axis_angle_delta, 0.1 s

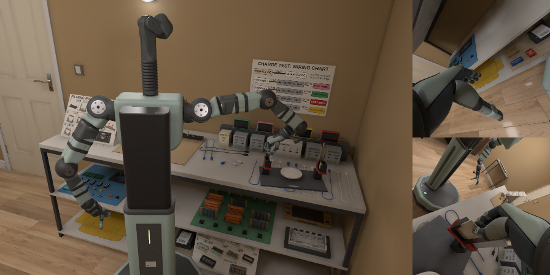R 202 -589 943, 7 5 -100, 11 99 6, 0, tips 12 34 104, 19 45 105, 5 45 105, -8 36 47. L 167 303 528, 1 -2 -100, -100 0 -1, 81, tips 13 10 103, 18 -89 104, 3 -90 105, -11 -90 102. Base. Camera -1147 -176 1620, 91 -5 -40, -4 -100 3

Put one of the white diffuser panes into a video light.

right position: 0.1 -0.1 -1.5; rotation: -0.65 -0.71 0.28 0.1; thumb: 0.1 1.7 -0.7; index: -0.1 -1.0 -0.4; middle: 0.0 -0.8 -0.4; ring: 0.0 0.0 0.0
left position: 0.0 0.0 0.0; thumb: 0.0 0.0 0.0
base: 0.0 0.0 0.0
